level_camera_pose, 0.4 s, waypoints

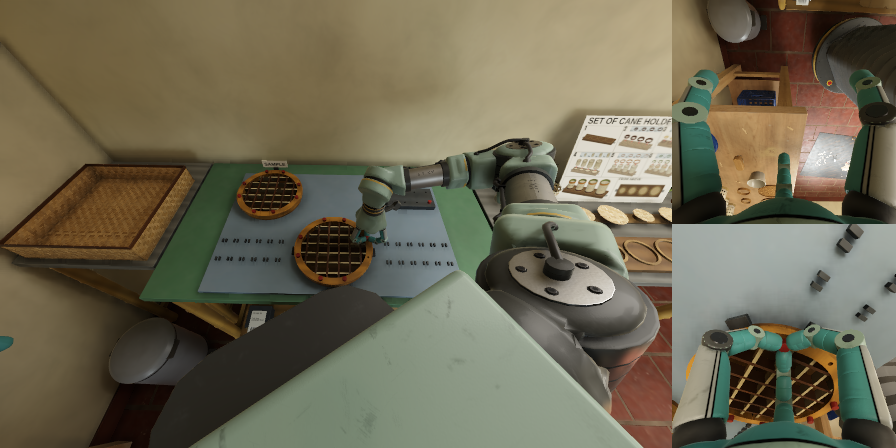R 101 606 401, 0 100 0, -2 0 -100, 8, tips 0 -11 132, 10 6 132, -11 6 132. L -515 329 11, 0 100 0, 86 0 51, 142, tips 0 82 147, 71 -41 147, -71 -41 147. Base. Head -30 53. Camera 646, 0 80 61, 100 0 0
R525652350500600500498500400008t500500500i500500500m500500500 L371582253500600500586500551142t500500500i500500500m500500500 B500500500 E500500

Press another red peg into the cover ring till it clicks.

R526650350500600500498500400014t500496500i503502500m497502500
